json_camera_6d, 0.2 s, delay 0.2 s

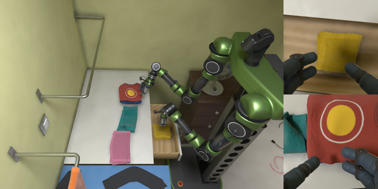R -3 -27 1622, -51 59 62, -2 -73 68, 32, tips 0 -25 145, 12 24 146, -12 24 146. L 152 206 1500, -13 71 69, -2 -70 71, 41, tips 0 30 145, 12 -28 147, -12 -28 146. Base. Camera 2075, 5 -68 -73
{"right": {"position": [-0.003, -0.027, 1.622], "rotation": [-0.861, -0.332, -0.386, -0.022, -0.734, 0.679], "gripper": 0.032, "thumb": [0.000, -0.025, 0.145], "index": [0.012, 0.024, 0.146], "middle": [-0.012, 0.024, 0.146]}, "left": {"position": [0.152, 0.206, 1.500], "rotation": [-0.991, -0.079, -0.109, -0.023, -0.700, 0.713], "gripper": 0.041, "thumb": [0.000, 0.030, 0.145], "index": [0.012, -0.028, 0.147], "middle": [-0.012, -0.028, 0.146]}, "base": [0.000, 0.000, 0.000]}

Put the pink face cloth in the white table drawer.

{"right": {"position": [-0.003, -0.027, 1.622], "rotation": [-0.861, -0.332, -0.386, -0.022, -0.734, 0.679], "gripper": 0.032, "thumb": [0.000, -0.025, 0.146], "index": [0.012, 0.025, 0.146], "middle": [-0.012, 0.024, 0.146]}, "left": {"position": [0.133, 0.217, 1.465], "rotation": [-0.989, -0.085, -0.121, -0.020, -0.734, 0.679], "gripper": 0.041, "thumb": [0.000, 0.029, 0.145], "index": [0.012, -0.028, 0.147], "middle": [-0.012, -0.028, 0.146]}, "base": [0.000, 0.000, 0.000]}
